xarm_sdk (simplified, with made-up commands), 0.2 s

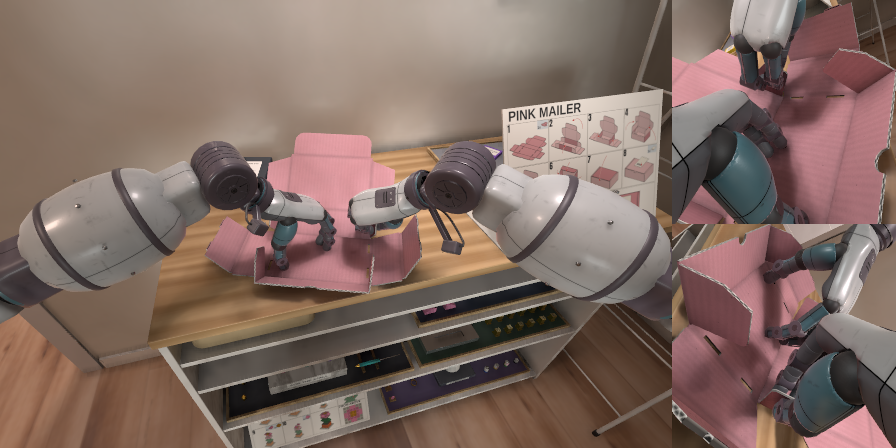R 753 -80 54, 55 -6 -83, 11 99 0, 0, tips 19 46 153, 30 65 154, 6 66 154. L 705 66 22, 0 0 -100, -60 80 0, 79, tips 21 -9 153, 30 -109 155, 6 -107 154. Base. Head 0 41. Camera 226 0 513, 76 0 -65, 0 -100 0
right.set_servo_cartesian([753.1, -80.2, 53.8, -179.8, 33.8, 173.7])
right.set_gripper_position(0)
right.move_thumb(19.3, 46.4, 152.5)
right.move_index(30.0, 65.2, 154.4)
right.move_middle(6.3, 66.1, 153.6)
left.set_servo_cartesian([704.6, 65.8, 22.4, -179.9, 0.3, -143.2])
left.set_gripper_position(567)
left.move_thumb(21.4, -8.7, 153.1)
left.move_index(29.7, -109.3, 154.6)
left.move_middle(5.7, -107.4, 153.9)
base.move(0.0, 0.0, 0.0)
head.move(0.0, 40.9)

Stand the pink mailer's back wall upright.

right.set_servo_cartesian([735.7, -77.3, 43.2, -179.7, 35.9, 173.7])
right.move_thumb(23.9, 58.4, 148.6)
right.move_index(29.4, 55.8, 150.6)
right.move_middle(6.5, 63.4, 152.5)
left.set_servo_cartesian([703.6, 68.3, 4.2, -182.6, 0.4, -143.1])
left.set_gripper_position(585)
left.move_thumb(21.3, -8.1, 153.2)
left.move_index(29.6, -109.5, 155.0)
left.move_middle(5.6, -108.5, 153.9)
